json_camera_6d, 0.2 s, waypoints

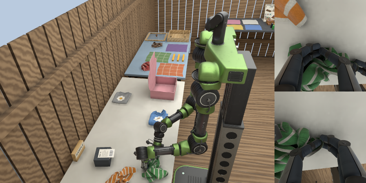R 145 472 1572, 3 82 57, 33 -55 77, 0, tips 0 -6 141, 12 7 144, -12 7 144. L 63 525 1505, 4 82 58, 38 -54 75, 0, tips 0 5 142, 12 -8 144, -12 -6 144. Base. Camera 1299, -7 -82 -56
{"right": {"position": [0.145, 0.472, 1.572], "rotation": [-0.942, -0.166, 0.292, 0.335, -0.550, 0.766], "gripper": 0.000, "thumb": [0.000, -0.006, 0.141], "index": [0.012, 0.007, 0.144], "middle": [-0.012, 0.007, 0.144]}, "left": {"position": [0.063, 0.525, 1.505], "rotation": [-0.924, -0.192, 0.331, 0.381, -0.543, 0.748], "gripper": 0.000, "thumb": [0.000, 0.005, 0.142], "index": [0.012, -0.008, 0.144], "middle": [-0.012, -0.006, 0.144]}, "base": [0.000, 0.000, 0.000]}

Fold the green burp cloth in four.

{"right": {"position": [0.145, 0.473, 1.573], "rotation": [-0.942, -0.166, 0.292, 0.335, -0.551, 0.765], "gripper": 0.000, "thumb": [0.000, 0.004, 0.137], "index": [0.012, -0.002, 0.140], "middle": [-0.012, -0.001, 0.141]}, "left": {"position": [0.063, 0.527, 1.506], "rotation": [-0.924, -0.193, 0.330, 0.381, -0.544, 0.748], "gripper": 0.000, "thumb": [0.000, 0.002, 0.141], "index": [0.012, -0.005, 0.143], "middle": [-0.012, -0.003, 0.144]}, "base": [0.000, 0.000, 0.000]}
